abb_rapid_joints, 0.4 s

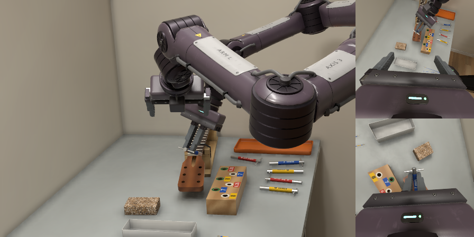R joints 83 38 -99 88 -47 -6 -126, 602 -85 160, 34 36 -87, 94 -18 29, 10. L joints 62 67 -49 111 -64 14 -115, 517 159 344, 29 -67 -68, -93 -36 -4, 110. Torso joints 809. Camera -9 1330 711, 40 -87 -29, -92 -39 -7
T_ROB_R: MoveAbsJ [83.4,37.8,-99.4,87.6,-46.7,-5.7,-125.7], vmax, fine, tool0;
T_ROB_R: g_MoveTo 10.3;
T_ROB_L: MoveAbsJ [61.7,66.8,-49.0,111.4,-64.1,14.4,-114.6], vmax, fine, tool0;
T_ROB_L: g_MoveTo 110.0;
Set_torso [809.3];

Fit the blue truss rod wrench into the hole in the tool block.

T_ROB_R: MoveAbsJ [76.3,47.8,-96.4,101.0,-30.6,-15.6,-120.4], vmax, fine, tool0;
T_ROB_R: g_MoveTo 7.5;
T_ROB_L: MoveAbsJ [61.8,66.8,-49.0,111.4,-64.1,14.3,-114.6], vmax, fine, tool0;
